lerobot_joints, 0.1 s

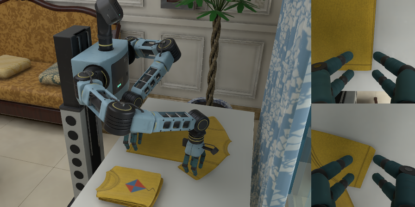R joints 90 47 -105 91 -90 75 -31, 509 -233 798, 0 0 -100, -24 -97 0, 33, tips 19 -25 131, 19 24 131, -19 24 131, -19 -24 131. L joints 105 -22 -111 99 -79 62 25, 223 -148 798, 0 0 -100, -1 -100 0, 32, tips 19 24 131, 19 -24 131, -19 -24 131, -19 24 131. Torso joints 617. Base. Camera 637 -1226 1623, -25 85 -47, 96 28 0
{"right_j1.pos": 90.3, "right_j2.pos": 46.8, "right_j3.pos": -105.2, "right_j4.pos": 91.3, "right_j5.pos": -90.3, "right_j6.pos": 75.2, "right_j7.pos": -31.3, "right_grip.pos": 29, "right_thumb_x.pos": 18.6, "right_thumb_y.pos": -24.6, "right_thumb_z.pos": 130.7, "right_index_x.pos": 18.6, "right_index_y.pos": 24.4, "right_index_z.pos": 131.3, "right_middle_x.pos": -18.6, "right_middle_y.pos": 24.4, "right_middle_z.pos": 131.3, "right_ring_x.pos": -18.6, "right_ring_y.pos": -24.4, "right_ring_z.pos": 131.3, "left_j1.pos": 104.7, "left_j2.pos": -21.6, "left_j3.pos": -111.4, "left_j4.pos": 98.8, "left_j5.pos": -79.4, "left_j6.pos": 61.9, "left_j7.pos": 24.7, "left_grip.pos": 29, "left_thumb_x.pos": 18.6, "left_thumb_y.pos": 24.2, "left_thumb_z.pos": 131.2, "left_index_x.pos": 18.6, "left_index_y.pos": -24.3, "left_index_z.pos": 131.1, "left_middle_x.pos": -18.6, "left_middle_y.pos": -24.3, "left_middle_z.pos": 131.1, "left_ring_x.pos": -18.6, "left_ring_y.pos": 24.3, "left_ring_z.pos": 131.1, "t1.pos": 616.8, "forward.pos": 0.0, "left.pos": 0.0, "turn_left.pos": 0.0}

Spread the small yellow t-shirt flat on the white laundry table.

{"right_j1.pos": 88.7, "right_j2.pos": 46.2, "right_j3.pos": -105.9, "right_j4.pos": 90.7, "right_j5.pos": -91.2, "right_j6.pos": 73.4, "right_j7.pos": -26.2, "right_grip.pos": 29, "right_thumb_x.pos": 18.6, "right_thumb_y.pos": -24.7, "right_thumb_z.pos": 130.6, "right_index_x.pos": 18.6, "right_index_y.pos": 24.3, "right_index_z.pos": 131.3, "right_middle_x.pos": -18.6, "right_middle_y.pos": 24.3, "right_middle_z.pos": 131.4, "right_ring_x.pos": -18.6, "right_ring_y.pos": -24.3, "right_ring_z.pos": 131.4, "left_j1.pos": 101.5, "left_j2.pos": -21.9, "left_j3.pos": -112.8, "left_j4.pos": 97.9, "left_j5.pos": -82.5, "left_j6.pos": 61.9, "left_j7.pos": 25.4, "left_grip.pos": 29, "left_thumb_x.pos": 18.6, "left_thumb_y.pos": 23.7, "left_thumb_z.pos": 131.4, "left_index_x.pos": 18.6, "left_index_y.pos": -24.6, "left_index_z.pos": 131.5, "left_middle_x.pos": -18.6, "left_middle_y.pos": -24.6, "left_middle_z.pos": 131.5, "left_ring_x.pos": -18.6, "left_ring_y.pos": 24.5, "left_ring_z.pos": 131.5, "t1.pos": 617.9, "forward.pos": -0.1, "left.pos": -0.2, "turn_left.pos": 0.0}
